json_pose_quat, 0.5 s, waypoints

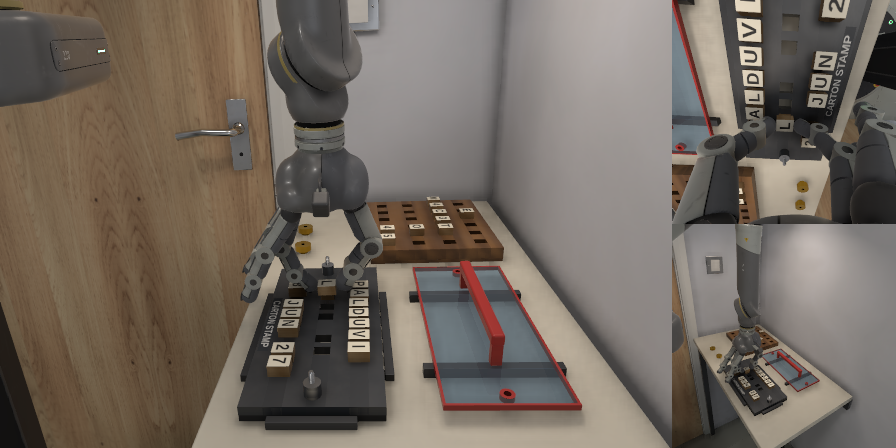R 419 -1 51, 1 4 -100, -98 20 0, 23, tips 0 -23 175, 30 99 175, 0 23 178, -30 108 170. Camera 347 -590 354, 13 92 -36, 99 -16 -4
{"arm": {"position": [0.419, -0.001, 0.051], "rotation": [0.015, -0.633, 0.774, 0.012], "gripper": 0.023, "thumb": [0.000, -0.023, 0.175], "index": [0.030, 0.099, 0.175], "middle": [0.000, 0.023, 0.178], "ring": [-0.030, 0.108, 0.170]}}

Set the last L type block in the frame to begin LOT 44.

{"arm": {"position": [0.419, -0.001, 0.052], "gripper": 0.029, "thumb": [0.000, -0.028, 0.176], "middle": [0.000, 0.024, 0.178], "ring": [-0.030, 0.109, 0.170]}}
